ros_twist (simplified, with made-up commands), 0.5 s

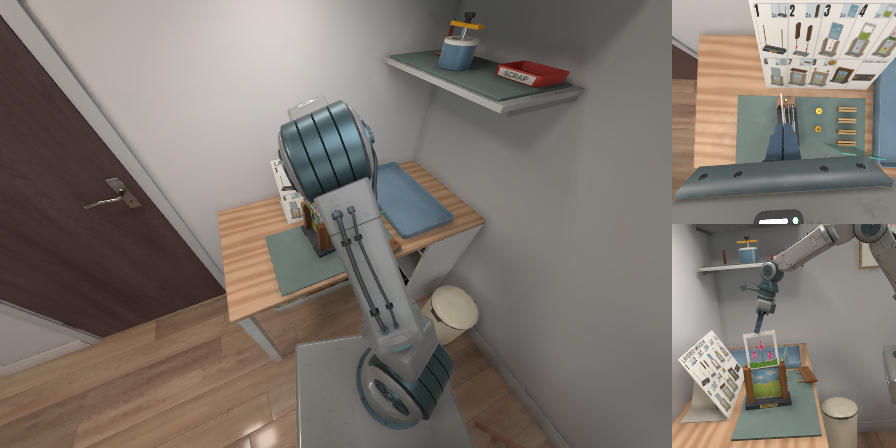R 644 142 333, 32 13 -94, 37 -93 0, 1. Camera 2 139 810, 66 -9 -74, -14 -99 0

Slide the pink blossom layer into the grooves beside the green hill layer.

twist: {linear: {x: -0.017, y: -0.006, z: -0.059}, angular: {x: 0.03, y: -0.08, z: 0.00}}
gripper: {position: 0.000}
